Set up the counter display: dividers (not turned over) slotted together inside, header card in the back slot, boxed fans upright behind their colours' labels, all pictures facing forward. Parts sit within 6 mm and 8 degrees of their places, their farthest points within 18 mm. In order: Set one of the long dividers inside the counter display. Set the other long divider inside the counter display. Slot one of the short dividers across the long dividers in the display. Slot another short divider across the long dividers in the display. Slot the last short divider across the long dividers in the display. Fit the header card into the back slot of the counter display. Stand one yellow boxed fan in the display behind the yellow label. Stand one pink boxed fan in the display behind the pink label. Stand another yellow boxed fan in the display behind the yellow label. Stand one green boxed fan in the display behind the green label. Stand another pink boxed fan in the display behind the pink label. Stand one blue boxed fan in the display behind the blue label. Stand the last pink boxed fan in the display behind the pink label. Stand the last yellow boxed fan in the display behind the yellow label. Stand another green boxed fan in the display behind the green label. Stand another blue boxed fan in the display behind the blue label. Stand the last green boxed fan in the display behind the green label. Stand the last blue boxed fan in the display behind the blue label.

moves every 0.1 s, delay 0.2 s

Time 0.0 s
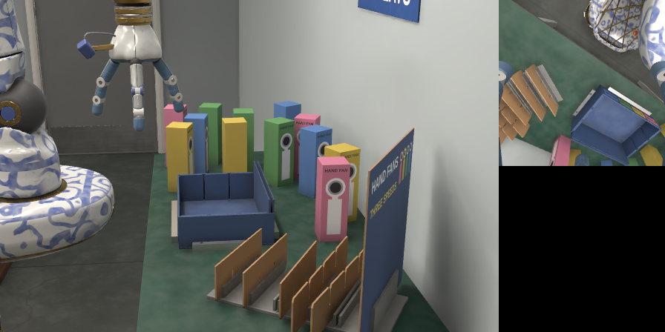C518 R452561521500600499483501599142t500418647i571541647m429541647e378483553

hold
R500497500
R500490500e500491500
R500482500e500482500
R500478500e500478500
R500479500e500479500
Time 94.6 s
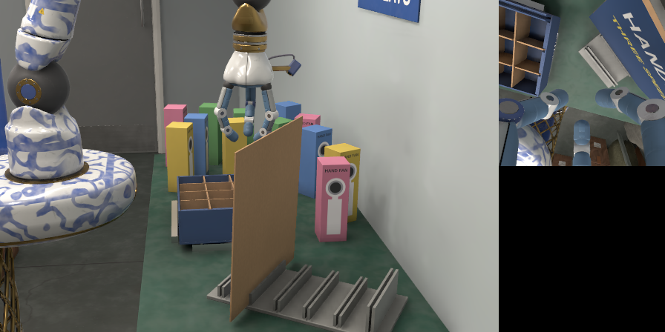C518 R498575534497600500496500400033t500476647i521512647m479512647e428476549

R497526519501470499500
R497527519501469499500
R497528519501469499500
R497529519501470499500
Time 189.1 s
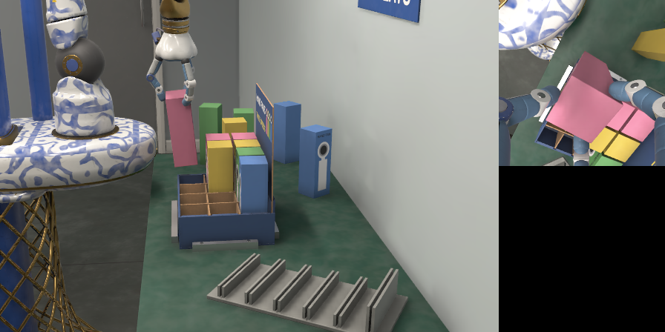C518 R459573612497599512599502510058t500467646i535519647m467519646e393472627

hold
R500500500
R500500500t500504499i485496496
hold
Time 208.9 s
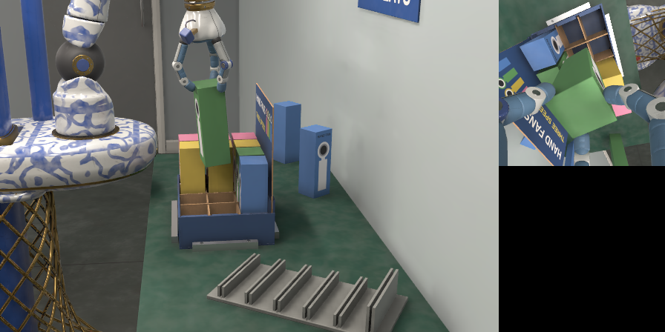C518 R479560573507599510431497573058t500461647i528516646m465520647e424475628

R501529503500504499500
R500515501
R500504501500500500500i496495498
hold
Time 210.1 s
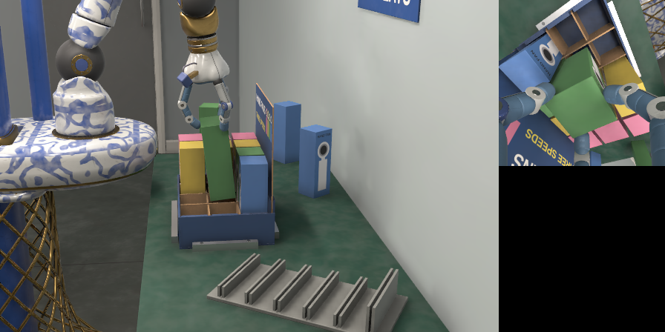C518 R481578576510599511441497580058t500461647i529516646m466520647e436479631

R495501498
R496500498
R499501498
R504505501499500502500
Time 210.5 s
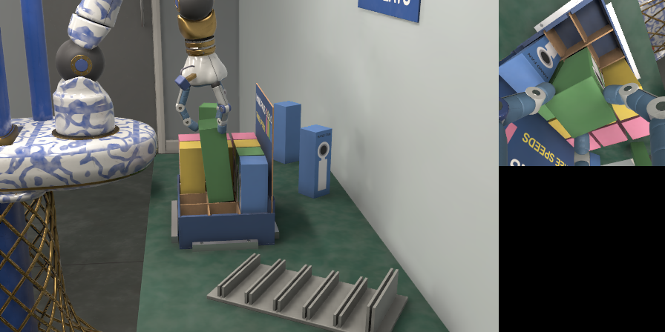C518 R480579575510599511440497580058t500461647i529516646m466520647e436480630

R507510504497500504500e517509511
R511517508496500506500i496497499e528517521
R512523510495500506500e534524525
R509526507496500505500e528521518
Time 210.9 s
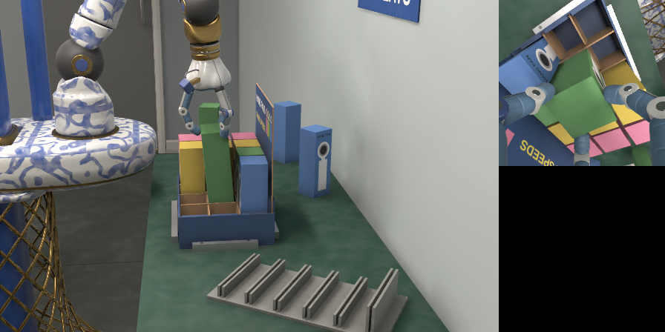C518 R482583576506599509441497580058t500461647i529516646m466520647e440481632

R503526503e519515506
R500519501e511508500
R500512500e506504499
R500505500499499500500e502501499
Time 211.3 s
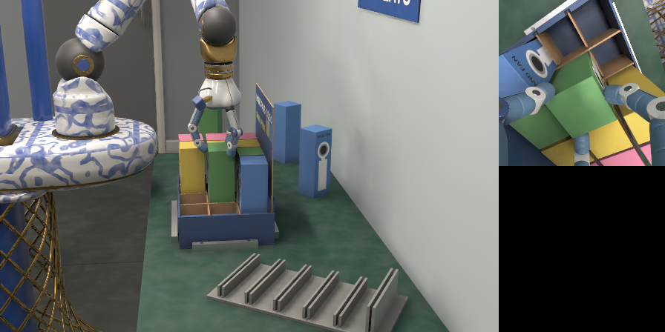C518 R485595579500600505441496581058t500461647i529516646m466520647e452490639

hold
hold
R500500499t500508498i497497499m508492498
R500500498t500503500i499499500m503497500
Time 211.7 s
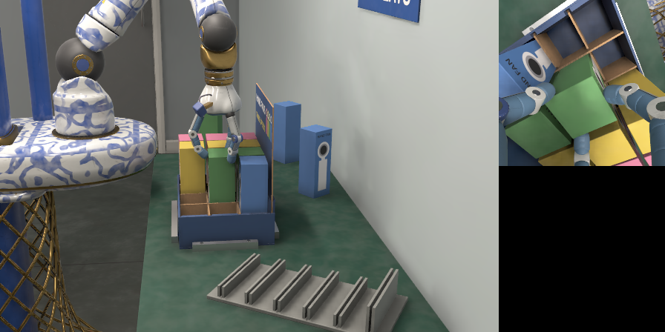C518 R485597579500600504440497580058t500461647i529516646m466520647e454491639

R500499498t500499500i501500500m499500500
R500498498t500499500i501501500m499500500
R500498499t500498500i502501500m498500500
Rt500498500i502501500m498500500
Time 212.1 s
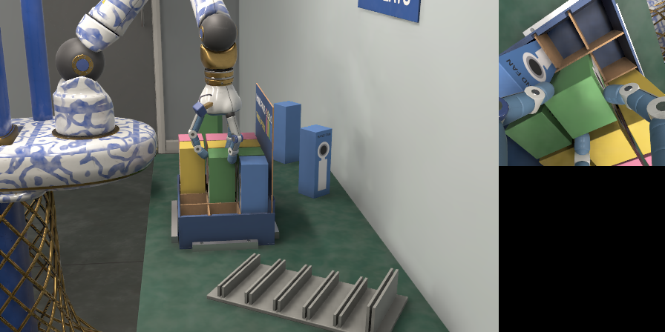C518 R485596578500600504440497580061t500459647i529517646m464521647e454491638

Rt500495500i506504500m496502500
Ri508505500m496502499
R501499500t500501499i504503500m499500499
R500491500t500497499i507504500m495503499
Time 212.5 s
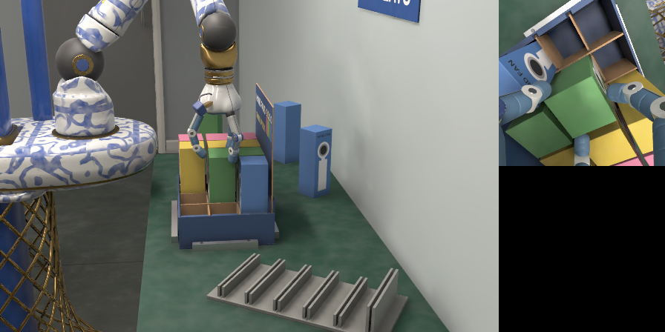C518 R485596578500600504440497580069t500456647i533519646m462522647e454491638

R500479501t500491500i510506500m489506500e493496507
R501465505500496499500m491505500e489494514
R503456509500492499500t500494500m496502500e484491517
R505452515500486500500e481491518
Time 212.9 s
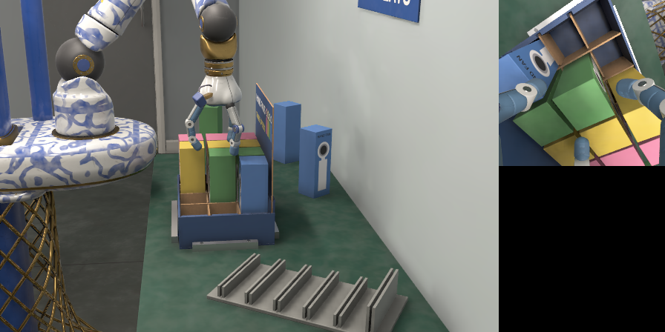C518 R485590578500600504440497580086t500450647i543525647m454527646e452490640

R508452520500481500500m501499500e477489515
R514456525500477499500
R520461528500473499500
R527469530500470500500
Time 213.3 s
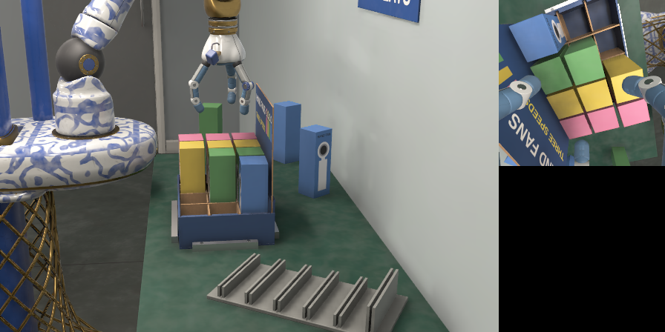C518 R488569586501600503423499564092t500446647i546527646m452527646e443486647

R534479531500469500500
R538489531500468499500
R540497531500468499500
R540504531500468499500
